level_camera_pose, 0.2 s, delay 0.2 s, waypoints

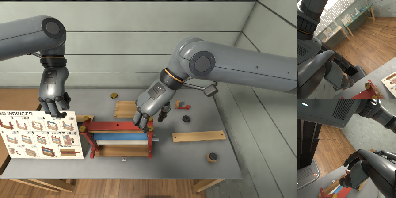R 14 379 221, 0 100 -1, -87 0 -50, 36, tips 17 20 124, 26 74 125, 6 73 125, -13 40 67. L -290 386 286, 0 100 1, -2 0 100, 36, tips 17 -20 124, 26 -73 125, 6 -73 124, -13 -40 67. Base. Head 0 50. Camera 851, 0 77 64, 100 0 0
R503595305500600499413500450036t500500500i500500500m500500500r500500500 L428596321500600501498500600036t500500500i500500500m500500500r500500500 B500500500 E500500

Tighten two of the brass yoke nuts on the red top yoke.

R503620326500600500408500460037m500501499 L427625335500600501461499592037i500499500 B499500500 E501499
